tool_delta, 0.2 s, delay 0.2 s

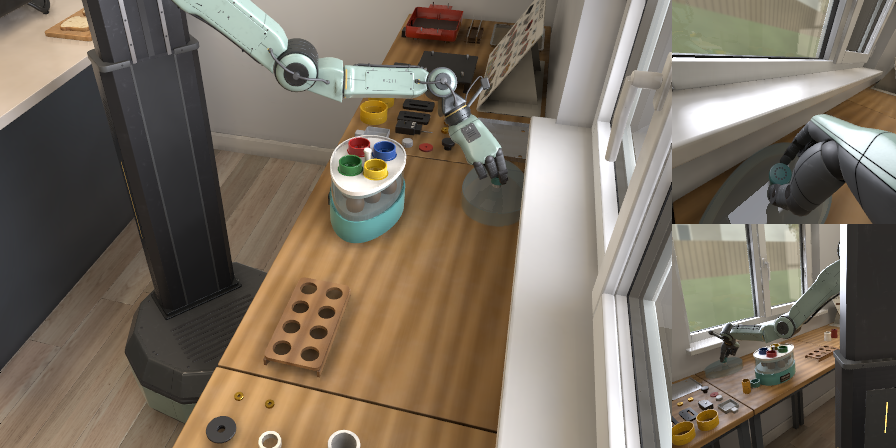R 384 876 1271, 44 89 10, 23 0 -97, 19, tips 20 30 148, 20 81 150, 8 54 76, -13 52 67. Base. Camera 957, -1 63 78, 100 1 0

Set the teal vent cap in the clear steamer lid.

R499500502500500500485t501512497i502487497m500499501r500499501 B500500500
